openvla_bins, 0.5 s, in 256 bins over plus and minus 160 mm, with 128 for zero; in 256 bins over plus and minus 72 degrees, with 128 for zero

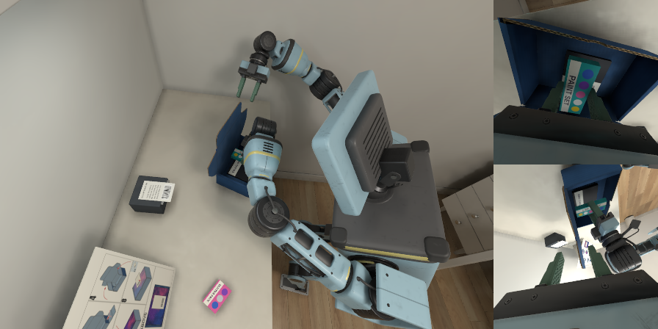R -5 -265 884, -35 93 12, 91 37 -18, 47. L -3 -30 954, -29 45 85, -41 74 -53, 44. Base. Camera 863, 11 -54 -83

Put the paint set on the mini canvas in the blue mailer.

128 128 128 128 128 128 108 127 142 162 128 128 128 83 128 128 128
